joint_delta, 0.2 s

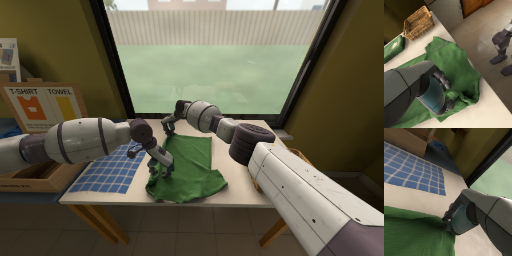R joints 105 1 -80 38 93 -52 -33, 953 158 31, 0 1 -100, 47 88 1, 0, tips 21 48 154, 31 64 155, 6 61 155. L joints 108 52 -92 111 90 -66 -31, 623 163 36, -2 31 -95, -2 95 31, 32, tips 21 -31 153, 30 -84 155, 6 -83 154. Torso joints 412. Base. Head 0 35. Camera 233 0 581, 82 0 -57, 0 -100 0

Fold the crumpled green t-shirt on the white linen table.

Rt503529488i497481491m501491495 L500500500500500500500498t500499500i500501500m500500500 B500500500
